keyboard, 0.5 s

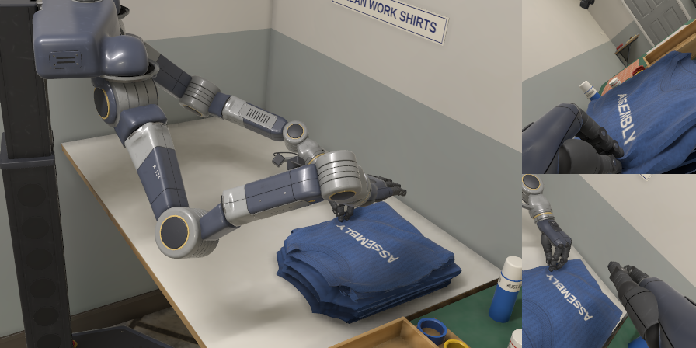R 237 645 1034, 14 97 22, 54 -26 80, 30, tips 55 104 74, 27 144 97, 4 154 102, -18 145 97, -39 123 85. L 254 808 1309, 30 89 -34, -59 45 67, 0, tips 14 -39 126, 24 -50 126, 6 -52 127, -10 -40 63, -21 -39 57. Base. Camera 1692, 3 47 88, 100 -7 0

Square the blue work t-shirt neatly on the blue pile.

R> x1 L> a2 r3 w4 ring 0 0 -4 little 0 -1 -4
